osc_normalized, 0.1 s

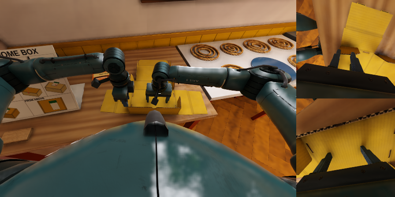R 428 -28 15, 9 0 -100, -1 100 0, 90. L 370 117 85, 0 0 -100, 100 3 0, 31. Base. Head 3 55. Camera 99 4 490, 58 3 -81, 5 -100 0

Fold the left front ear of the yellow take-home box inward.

[0.000, 0.000, 0.000, 0.000, 0.000, 0.000, -0.64, 0.000, 0.000, 0.000, 0.000, 0.000, 0.000, 0.45, 0.000, 0.000, 0.000, 0.000, 0.000]
